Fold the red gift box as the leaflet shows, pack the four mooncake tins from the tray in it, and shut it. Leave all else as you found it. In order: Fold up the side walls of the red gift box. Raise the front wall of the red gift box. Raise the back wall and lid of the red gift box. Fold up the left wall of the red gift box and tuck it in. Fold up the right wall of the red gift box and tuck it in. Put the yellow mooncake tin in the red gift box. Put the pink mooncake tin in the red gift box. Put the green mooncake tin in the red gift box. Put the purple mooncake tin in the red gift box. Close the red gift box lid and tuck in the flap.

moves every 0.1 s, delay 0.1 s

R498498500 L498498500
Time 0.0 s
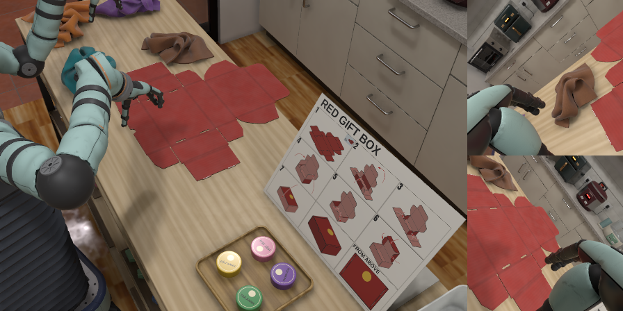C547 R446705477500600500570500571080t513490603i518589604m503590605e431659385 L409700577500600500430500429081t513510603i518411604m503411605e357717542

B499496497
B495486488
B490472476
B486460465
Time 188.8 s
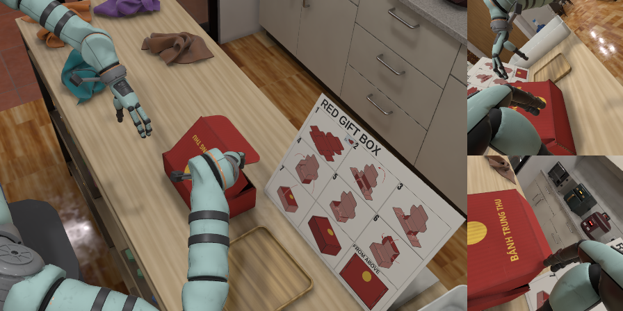C547 R499713429505599513537486592080t513491604i518586605m503588606e481695332 L438716478506599484426515566081t512510603i518411604m504411605e356646523

hold
hold
R499499499
hold
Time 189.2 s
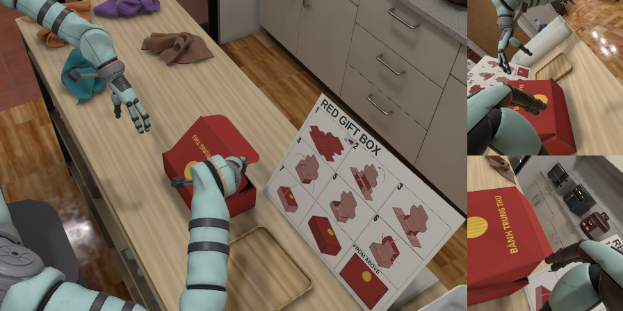C547 R499713427505599513537486592080t513490603i518589604m503589606e480695330 L438716480505599484426515566081t512510603i518415605m504411605e356646523

L498499499
L498499499
hold
hold
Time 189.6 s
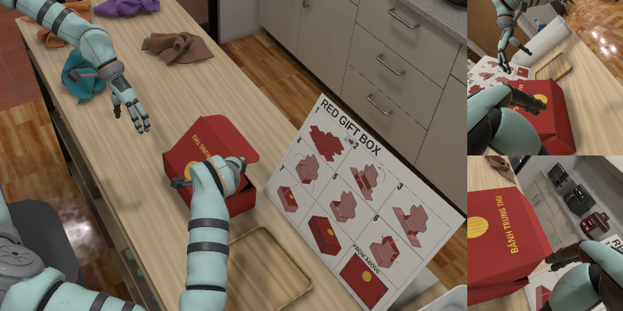C547 R499713427505599513537486592080t513490603i518589604m503589606e480695330 L437716480505599484426515566081t512510603i518415605m504411605e355646523

hold
hold
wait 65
R503495512500505500500t500502501i500497501m500498500 L503505495502504501500t500496501i500501500m500504500
R506491525500509500500t500505501 L507512490504508501500t500490502m500502500
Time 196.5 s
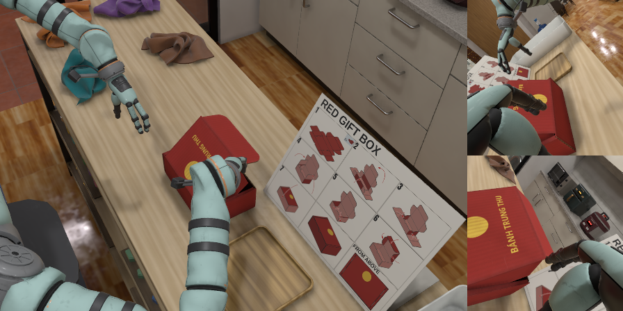C547 R499713427505599513537486592080t513490603i518589604m503589606e480695330 L437716480505599484426515566081t512510603i518415605m504411605e355646523

R506491531499511500500i500496501m500496500 L510515489505509500500t500494501i500499500m500502500
R503492532499512500500t500503501i500496501m500499500 L510516489505509500500t500494500i500502499m500505500
R499494531500512500500t500513503i500490502m500495500 L510516488505509500500t500496500i500505499
R496495530500512499500t500502500i500498500m500497500 L511516487505509499500t500496500i500507499m500507500
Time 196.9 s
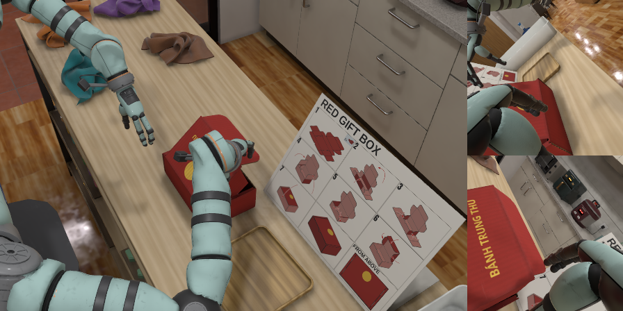C547 R502710439506599511551488585079t513494604i518585605m503586606e483692344 L441723475502599490435509576075t513503605i518417606m504414605e366647522

R492496530500512500500t500510502i500493501m500496500 L513517486504509499500t500495500m500505500
R488499530499512500500t500495499i500503499m500499500 L514518486503509499500t500495500i500500499m500505500
R487501530499512500500t500503500i500498500m500497500 L515519486502508500500t500495500i500502500m500505500
R486502530499511501500t501511501i500493501m500495500 L515520486501508500500t500496500i500503500m500505500
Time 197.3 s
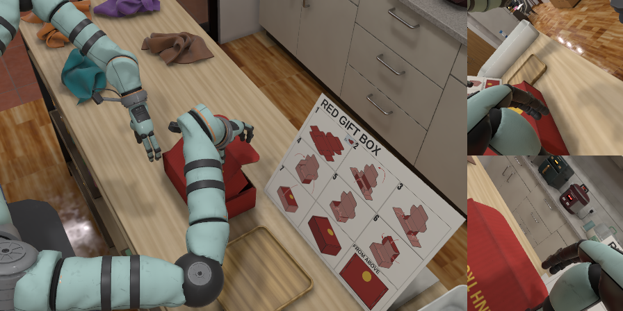C547 R500710453507599508565489575067t513501606i518579606m503583606e484689360 L447731470502600496447504584062t513498605i518425605m504421605e379651519

R485504528499509501500t500497500i500501500m501500500 L516519486501508499500m500505500
R486507526500506500500t500493498i500505499m500502500 L516518486500507499500t500493500i500504500m500502500
R488514522 L517517486500506499500t501484499i500509500m500505500
R491520516 L516516487500505499500t500498500i500501500m500501500
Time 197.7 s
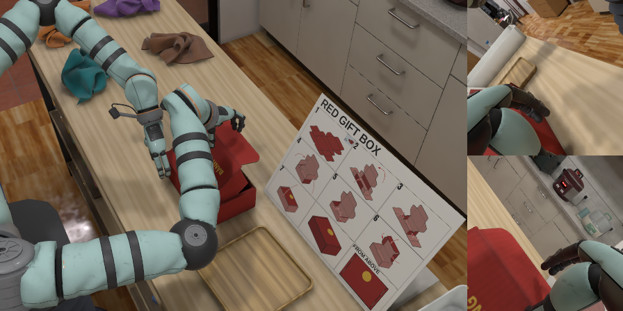C547 R494712466507600506575491565066t513501606i518579606m504581606e481688375 L454740464501600496457504590054t513493605i518428605m504426605e391659516

R495514508 L510509491500503499500t500504500i500498500m500501500
hold
Rm500501500 L499499499
hold
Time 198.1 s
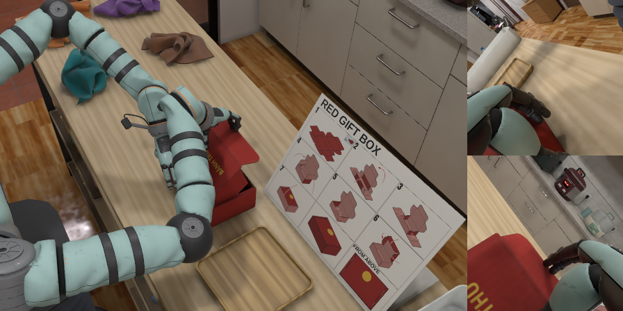C547 R492718471507600506575491565074t513496604i518583605m503583606e479691379 L459745460501600496462504592050t513491605i518429606m504428605e397664513

hold
hold
L500498500
hold
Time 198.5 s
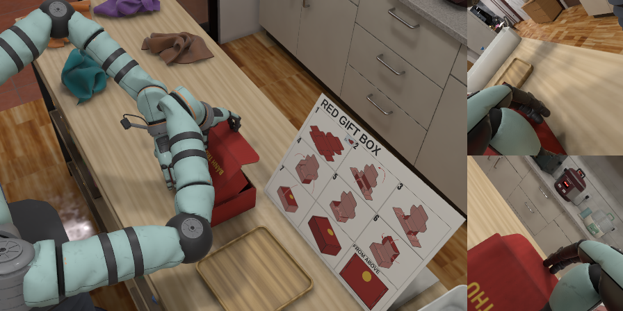C547 R492718471507600506575490565075t513496604i518583605m503583606e479691379 L459745461502600496462504592052t513493605i518428606m504428605e396664513

hold
L499498499
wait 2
R499502499495500505500t500501500i500499500m500499500
R497505499491499510500t500503500i500497500m500498500
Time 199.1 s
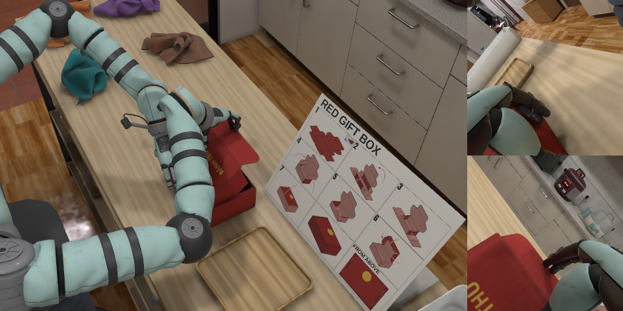C547 R492719470506600505575492565075t513496604i518583605m503583606e479691379 L459745461502600496462504592052t513493605i518428606m504428605e396664513

R496506499490498512500t500505501i500498501m500499500
R495506498490498511500t500512501i500493501m500497500
R494505497491498509500t500517501i500489501m500495500
R495504496493498507500t500508501i500493501m500497500
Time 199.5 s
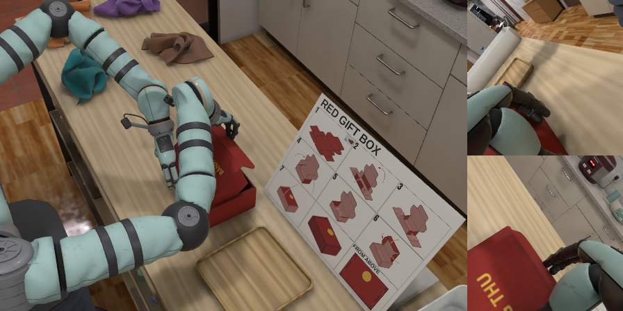C547 R490722470489599490573514566066t513502605i517581606m503581606e477689384 L459745461502600496462504592052t513493605i518428606m504428605e396664513

R495504497494498507500t500503500i500495500
R496506497493498507500i500495500m500499500
R496508497493497506500
R497507498494497506500t501502500m500498500
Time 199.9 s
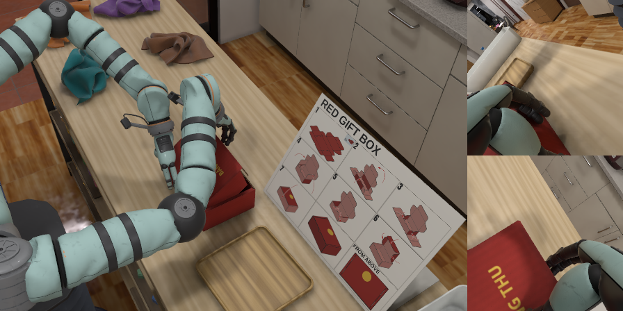C547 R488724469479596479569529567058t512507605i517578606m503578606e475688388 L459745461502600496461504592052t513493605i518428606m504428605e396664513

R498504498t501503500m500498500
R498501498499499501500i501496501 Lt499501500
Rt500503499i501495500
Rm500498499
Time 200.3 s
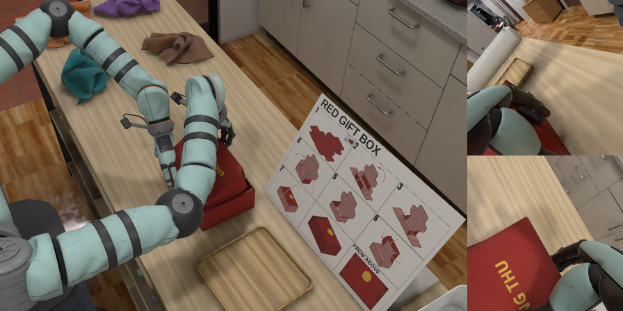C547 R488726468475594475566535567055t513509605i517577606m503577606e474688390 L459745461502600496461504592052t514493605i518428606m504428605e396664513

Rt500503500i500494500m500498500 Lt498501500
Rt500504500i500493500m500496500
R500501500499500501500t500505500i500492500
R502506500498500502500
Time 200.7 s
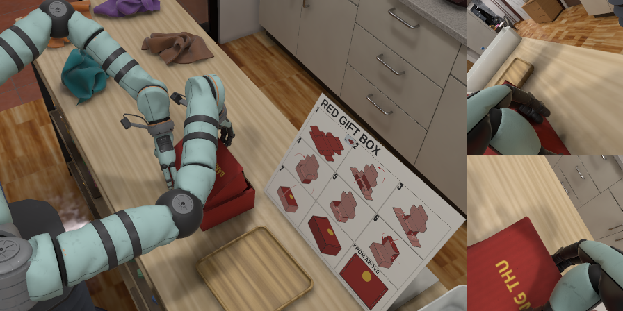C547 R488726468475594475566535567052t513509605i517575605m503574605e474688390 L459745461502600496461504592053t513494605i518428606m504428605e396664513

R503510501t500506499m500498499
R504510502502501497500 Lt498500499
R505508502507502493500t500503500i500497500m500499500
R506505501512502489500t501500501i500501500m500501501
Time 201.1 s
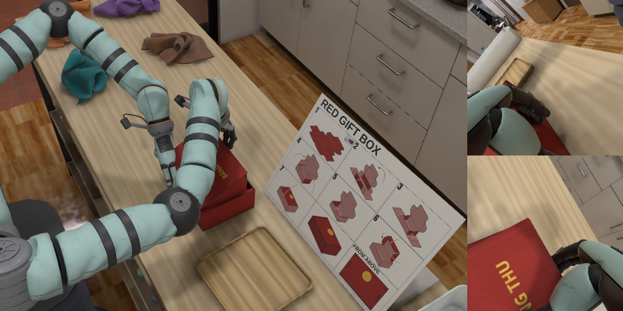C547 R490730470476594475567534566051t512509604i517573605m503571605e473689392 L459745461502600496461504592053t513493604i518428606m504428605e396664513

R505503501513503487500
R505502501512503488500t501500500i500502500m500502500
R505502501510502490500t500502500
R506504503509501491500t500502500i500502500m500502500 Lt500500501
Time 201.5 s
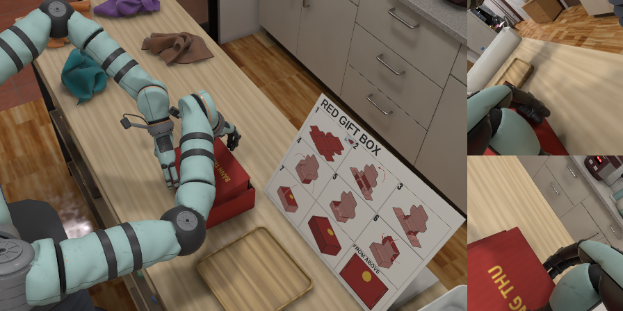C547 R493732471492599492573511567056t513504605i517574605m503573605e476694385 L459745461502600496461504592053t511494604i518428606m504428605e396664513

R507507503507501493500t500496500i500507500m500507500 Lt501500501
R505510502505501495500t500494500m500507500
R503509501504500496500t500494500i501504500m500506500
Rt499495500
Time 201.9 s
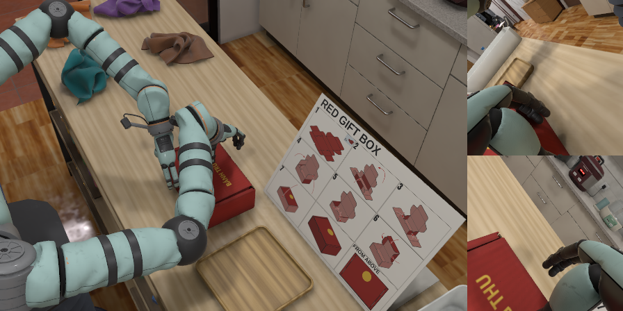C547 R495735473501600501574499567068t513499605i517581605m503579605e476698382 L459745461502600496461504592053t512494605i518428606m504428605e396664513

hold
hold
Rt499499499
R500487496500496499500t499494499i500505500m500505500 L496490499500498500500t500505500i500494500m500494500
